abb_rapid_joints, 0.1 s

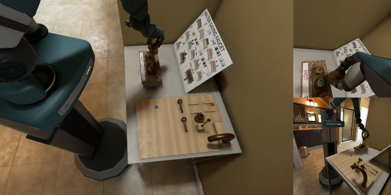R joints -59 42 121 -20 0, 310 442 228, 0 0 -100, 52 86 0, 33, tips 15 22 124, 24 71 125, 7 70 125. Torso joints 891. Base. Camera 408 -139 772, -10 46 -88, 97 26 2
MoveAbsJ [-58.8,41.5,121.2,-19.7,-0.1], vmax, fine, tool0;
g_MoveTo 33.4;
Set_thumb [15.4,22.2,124.3];
Set_index [24.3,71.1,125.3];
Set_middle [6.7,70.2,125.0];
Set_torso [891.1];
Set_base [0.0,0.0,0.0];

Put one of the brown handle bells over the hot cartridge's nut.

MoveAbsJ [-63.3,43.7,117.2,-18.0,0.6], vmax, fine, tool0;
g_MoveTo 18.5;
Set_thumb [16.4,37.2,121.1];
Set_index [23.0,62.7,123.4];
Set_middle [6.6,62.8,122.9];
